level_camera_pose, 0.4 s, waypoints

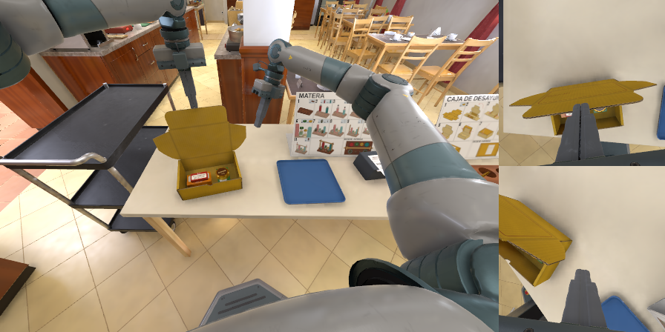R 36 413 608, -27 94 -21, 73 35 59, 0. L -191 287 544, 0 100 0, 97 0 23, 0. Base. Head -15 48. Camera 608, 0 75 67, 100 0 0
R509603402473594479573535559000 L452572386500600500597500523000 B500500500 E500500

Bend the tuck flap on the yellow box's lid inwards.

L454577381500600500597500523005 E501500
